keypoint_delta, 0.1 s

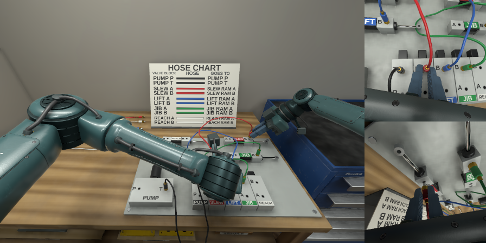R 288 399 498, -57 80 16, -26 1 -96, 11. L 94 398 288, 15 80 57, 97 0 -25, 11. Base. Head 0 34. Camera 1348, 0 56 83, 100 0 0

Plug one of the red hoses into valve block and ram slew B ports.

R500506500497500489503500511 L500506500489500503511500497 B500500500
